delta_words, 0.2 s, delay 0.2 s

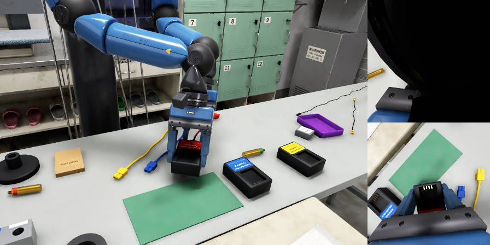R 20 365 498, -7 91 -40, -98 0 19, 65. L 40 362 593, -9 88 -46, -98 0 19, 34. Base. Camera 1225, 2 48 88, 100 -3 0

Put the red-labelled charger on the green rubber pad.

R right 12 near 17 ccw 4 close 10 L right 22 up 39 away 39 B500500500
